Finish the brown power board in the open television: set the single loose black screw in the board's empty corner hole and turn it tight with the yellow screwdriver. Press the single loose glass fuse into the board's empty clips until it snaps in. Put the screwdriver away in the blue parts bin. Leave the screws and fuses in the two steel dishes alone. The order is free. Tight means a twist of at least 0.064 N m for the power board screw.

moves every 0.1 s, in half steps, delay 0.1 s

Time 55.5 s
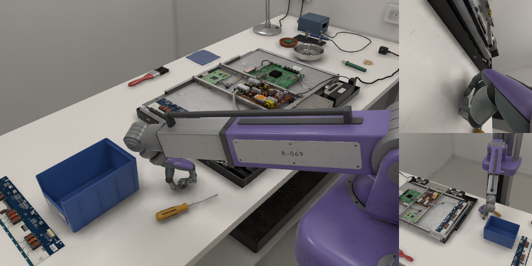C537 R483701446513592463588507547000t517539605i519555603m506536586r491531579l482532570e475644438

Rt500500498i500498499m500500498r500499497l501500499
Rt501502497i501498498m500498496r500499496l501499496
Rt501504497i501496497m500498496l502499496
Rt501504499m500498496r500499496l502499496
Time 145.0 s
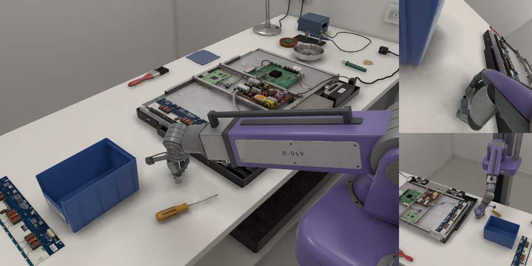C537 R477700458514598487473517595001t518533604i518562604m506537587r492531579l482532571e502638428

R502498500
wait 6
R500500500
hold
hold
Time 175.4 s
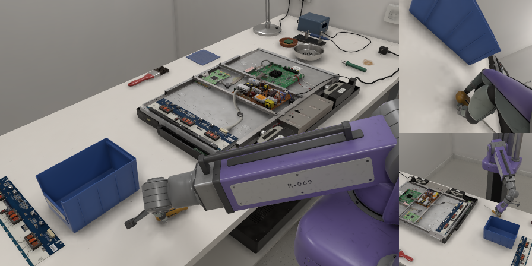C537 R469696418523597512455500589004t515530621i516563622m506534583r492530574l483531565e497638387

Rm500499496r500499496l501499496
Rt502516495i502484496m500499496r500499496l500499496
Rt502514495i502486496m500499496r500499496
R498490500503502493500t502511497i501489498m500499496r500499496l500500497
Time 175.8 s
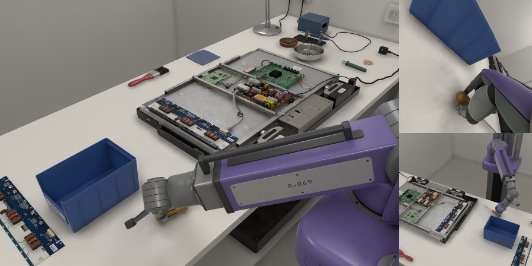C537 R469696418523597512455500589003t515530621i516563622m507532577r492529569l483530560e497638387

R495478497505502487500t501509497i500491498m500499496r500499496
R491468494510502479500t501507498i500493499m500500496r500500496
R489460494513502475500t500506498i500494499l500501499
R489458494514500470500i501496499m500501498l501501500
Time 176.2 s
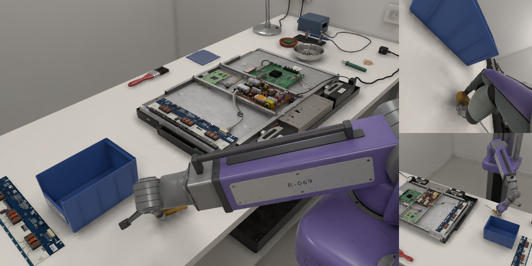C537 R468691418534593517456500590004t516529622i516563622m507532573r492528566l483530558e489635384

R491458496514500468500t500505498m500501500r500501499l501501502
R493460497514500470500t500505499m500501501l501500503
R495462497514500470500i500496499m500501502r500501500l500500504
R498462498514500470500t500504499m500500503r499501500
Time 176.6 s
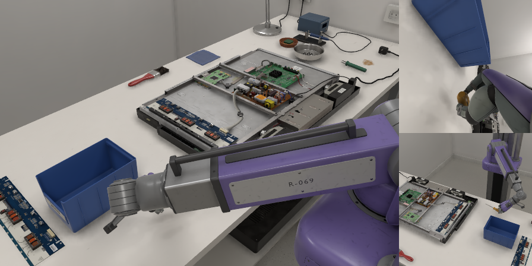C537 R466682417553581526456500590005t515529621i516564622m507533573r492529566l484531558e478633379

R500466500514500470500r499500501l500500503
R500470502513500475500m500500502
R502476502510500478500l501500503
R502482502507500484500t500504499m500501501
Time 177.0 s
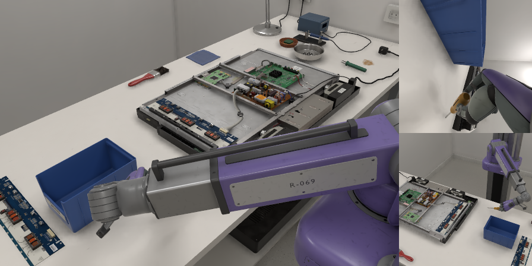C537 R466675417568566533456500590005t515529621i515564622m507533575r492529568l483531560e471633377

R502488502506500489500m500500501r500501500
Rm500500501
R502496500502500498500
hold
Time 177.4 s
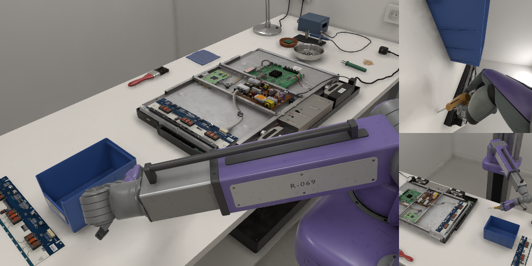C537 R467673417572560535456500590005t515529621i515564622m507533577r492530570l483531562e469634376

R502498502
hold
hold
hold
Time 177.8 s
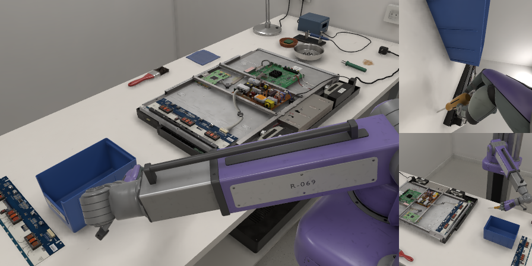C537 R467673417572560535456500590005t515529621i515564622m507533577r492530570l483531562e469634376

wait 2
Rt501511497i502489498m500500501r500500499l500500502
Rt502522492i504478494r500500498l500500501
Rt503530486i505469488m500500498r500500496l501500499
Rt503530486i505469488m500499496r500499496l501500497
Rt504532486i504468487r500499496l501500497
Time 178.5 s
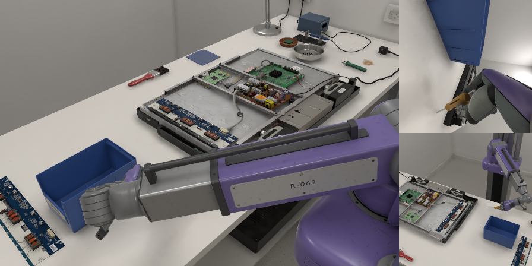C537 R467673417572560535456500590003t515530621i517562622m507533575r492529568l483531560e469634376

Rm500499496r500500496l501500497
R502494500m500500497r500500496
R502476500t505532485m500500497
R503454505
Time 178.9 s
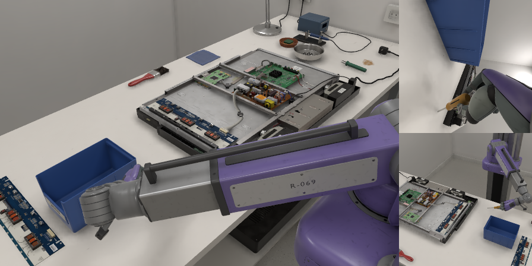C537 R467671417572560535456500590003t515530622i516562622m507532571r492529565l483531557e470632376

R508434527498498502500
R517422550495494507500
R523422569492490512500
R525430579493488514500
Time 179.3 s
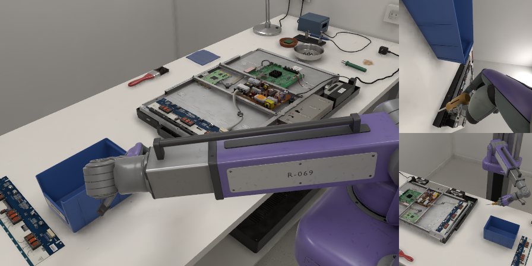C537 R469656426568564536453501588003t515530622i516562622m507532571r492529564l483531557e476617384

R528432584493486514500
R529434586493486514500
R533442587493486516500
R535448589493486516500
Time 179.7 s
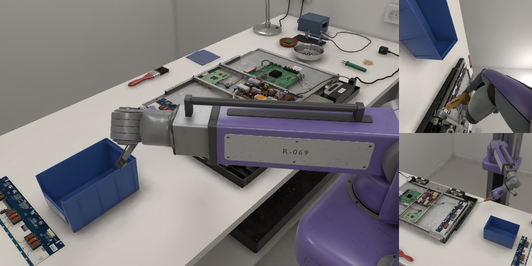C537 R474643445557574537444501583003t515530622i516562622m507532570r492529564l483531557e489603400

R536456593491486514500
R533464597491486514500
R530474602489486515500
R528480604489486515500
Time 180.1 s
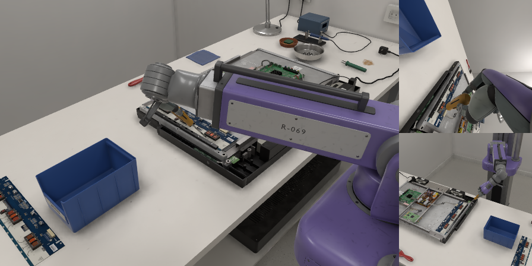C537 R481635468543583535435501576003t515530622i516562622m507532570r492529564l483531557e502594418

R534486601491486514500
R542488601491486514500
R553488597489486515500
R562488591488486513500
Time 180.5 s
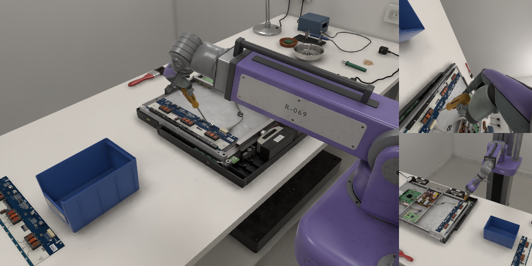C537 R489633486533589532429501570003t515530622i516562622m507532570r492529564l483531557e514590438

R573488583488488511500
R582488577488488511500
R590490567488488511500
R592488558488488511500
